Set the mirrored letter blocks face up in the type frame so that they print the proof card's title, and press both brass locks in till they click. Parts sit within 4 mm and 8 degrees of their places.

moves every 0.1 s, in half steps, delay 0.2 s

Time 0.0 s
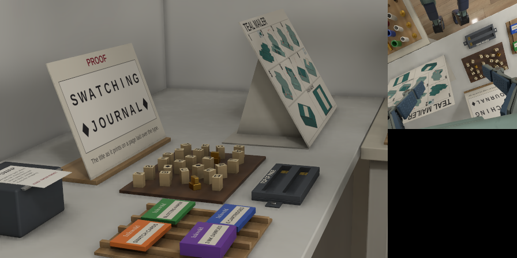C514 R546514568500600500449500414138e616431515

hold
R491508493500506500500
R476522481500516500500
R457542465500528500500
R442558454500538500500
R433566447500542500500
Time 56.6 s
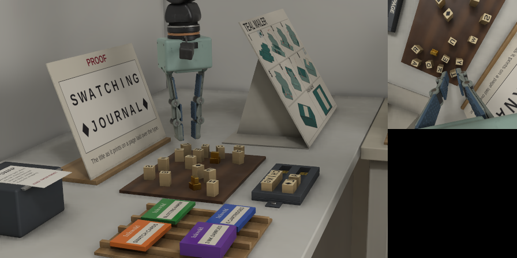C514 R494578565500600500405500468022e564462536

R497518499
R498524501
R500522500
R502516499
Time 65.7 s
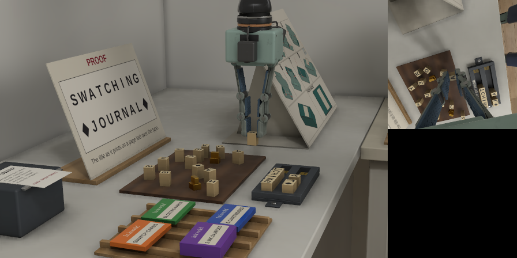C514 R527573546499600501591501460017e593443540

R528516440497498499500
R514512469497498499500
hold
hold
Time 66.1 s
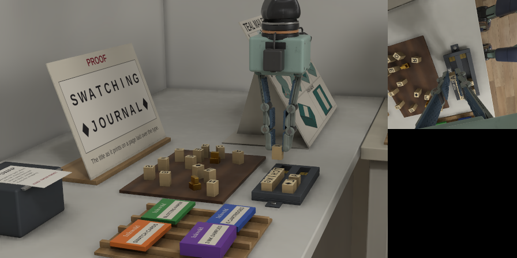C514 R536574527499600501592501461017e595439531

hold
R500508500
R500516500
R500520500
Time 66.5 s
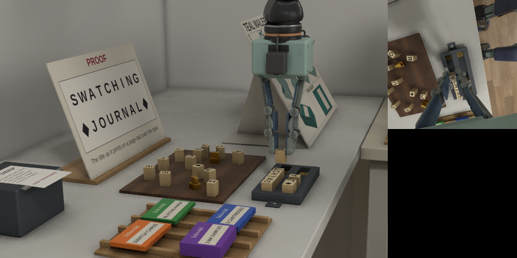C514 R536575526499600500592501462017e595439531

R500522500
R499520498
R499518498
R499516498
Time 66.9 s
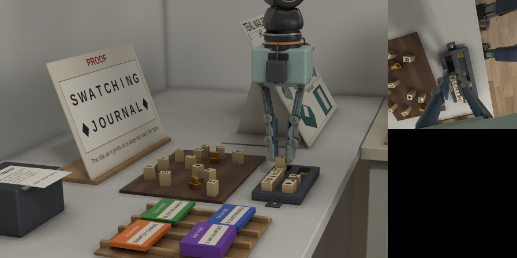C514 R536579526499600500592500462017e592441532

R499512498
R500506500
R500502500
hold
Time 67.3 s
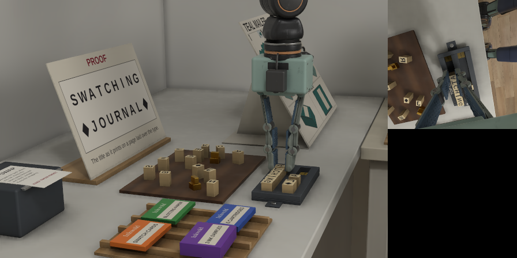C514 R536583525499600500593501462017e589443533

hold
R500500500500500500510
R500500500500500500505
hold
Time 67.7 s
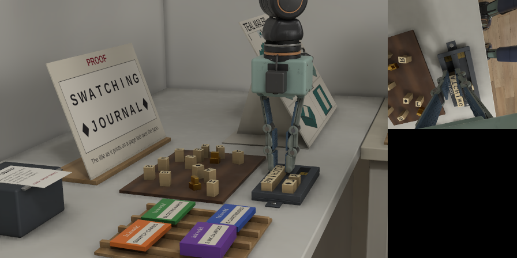C514 R536583525499600500592501462017e589443533

hold
hold
hold
R500488500
R500468500
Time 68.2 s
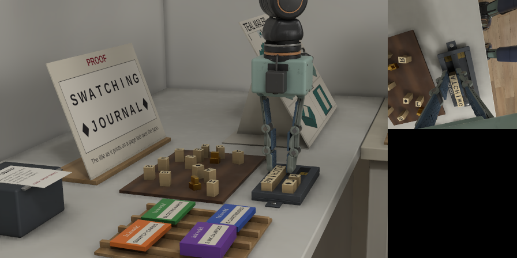C514 R536583525499600500592501462022e589443533

R492460497500490500500
R475468486500470500500e509498507
R457480476500444500500
R438490466500420500500
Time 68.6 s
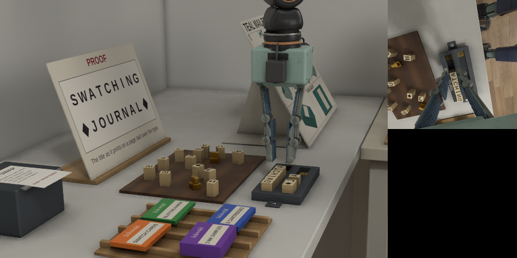C514 R535577525499600500594501465022e593441532

R427498459502408499500
R424502458502404499500
R426502458500404500500
R426502458498404501500
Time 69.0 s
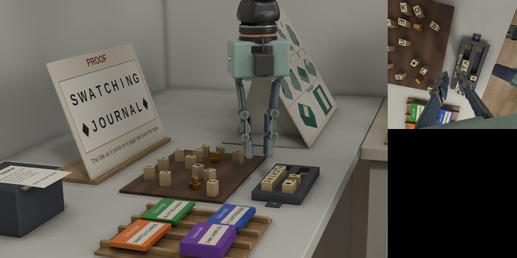C514 R523574518499600500598501519022e586446537

R436508462498416501500
R450518470501434502500
R469518482501458502500
R486510492499482503500
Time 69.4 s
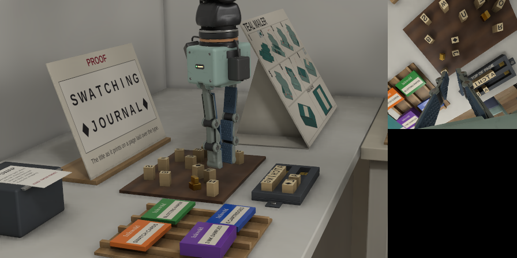C514 R507575509500600500563500578022e573457543

hold
hold
hold
R501508502
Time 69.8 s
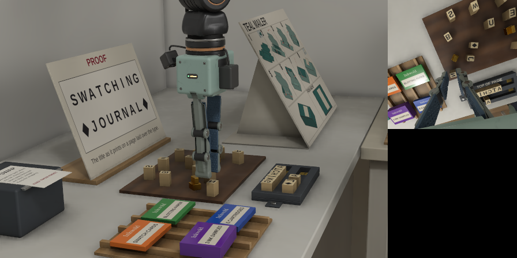C514 R503578507499600500547501588022e569461543

R501516502
R500522500
R499522498
R501516497
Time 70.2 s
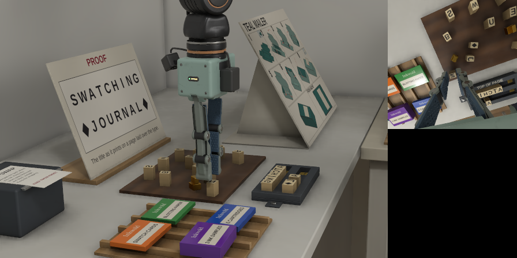C514 R503579507499600500547501588022e569462543

R500506500500500500489
hold
R500500500
hold
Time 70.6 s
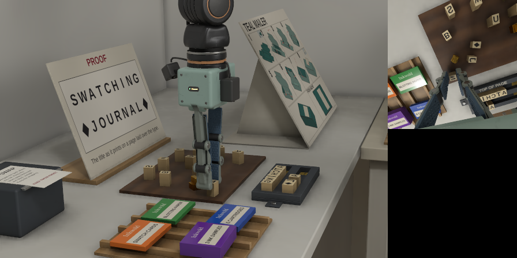C514 R503583507499600499547501588020e567463543

R500498500
R500488500
R500476500
R500466500
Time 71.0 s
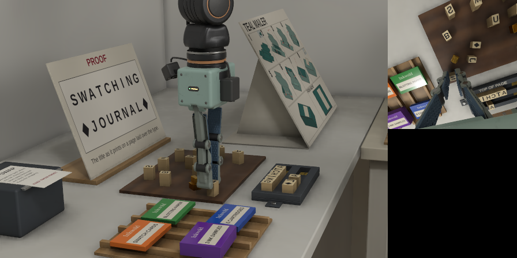C514 R503583507499600499547501588017e567463543

R503462501500504500500
R519468506500520500500
R540478508499542498500
R563486514499568498500
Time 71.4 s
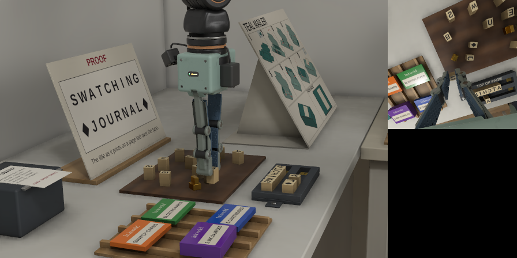C514 R503576507499600500548501588017e570460543

R579494521500586500500
R586498523500594500500
R590500521499596498500
R587502520499594498500
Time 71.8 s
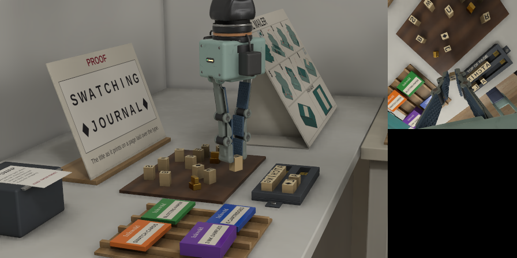C514 R516572510498600500583502556017e581449538

R583504520499592498500
R567508517499574498500
R550514513499554498500
R526512507501530497500
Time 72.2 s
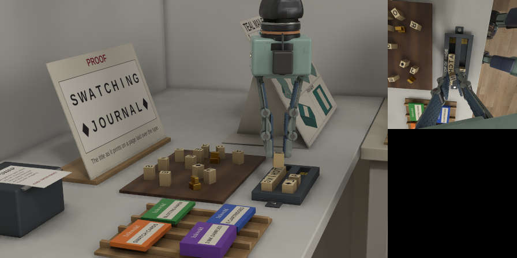C514 R535573514498600500599502487017e595439529

hold
hold
hold
R499506498
